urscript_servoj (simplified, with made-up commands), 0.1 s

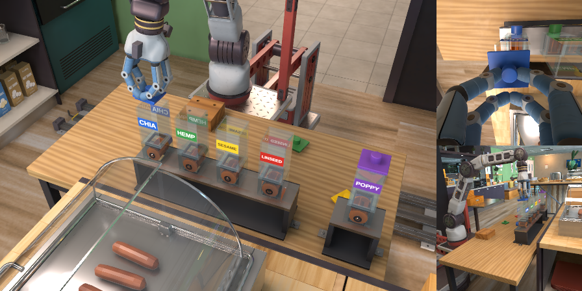R joints -15 23 64 -8 88 -83, 911 118 312, 13 -11 -99, -11 99 -12, 15, tips 19 -15 146, 18 16 146, -18 6 143, -18 -5 143. Torso joints 223. Base. Camera 1538 699 865, -65 -40 -65, -52 86 -1
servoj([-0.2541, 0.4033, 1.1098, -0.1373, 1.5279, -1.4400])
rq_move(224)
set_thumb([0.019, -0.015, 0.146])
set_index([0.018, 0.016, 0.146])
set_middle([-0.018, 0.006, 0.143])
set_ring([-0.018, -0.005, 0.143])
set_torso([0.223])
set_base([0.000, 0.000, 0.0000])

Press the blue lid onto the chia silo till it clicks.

servoj([-0.2554, 0.4007, 1.1145, -0.1381, 1.5237, -1.4390])
rq_move(255)
set_thumb([0.019, 0.004, 0.137])
set_index([0.018, -0.013, 0.132])
set_middle([-0.018, -0.011, 0.133])
set_ring([-0.018, 0.012, 0.134])
